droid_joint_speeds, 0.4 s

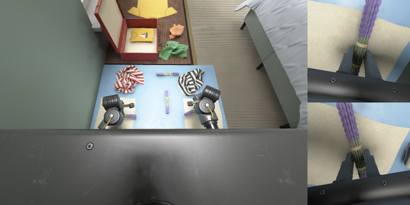R joints 1 6 -12 98 41 -99 36, 400 -280 854, 0 0 -100, 90 43 0, 23. L joints -3 7 -26 101 40 -97 75, 360 203 844, 0 0 -100, -100 4 0, 23. Torso joints 945. Base. Head 0 66. Camera 110 0 1617, 41 0 -91, 0 -100 0

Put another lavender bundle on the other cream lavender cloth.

[-0.09, 0.03, 0.13, 0.03, 0.25, 0.03, 0.34, 0.81, -0.02, -0.07, 0.44, -0.05, -0.07, 0.02, -0.40, 0.81, 0.000, 0.000, 0.000, 0.000, 0.00, 0.00]
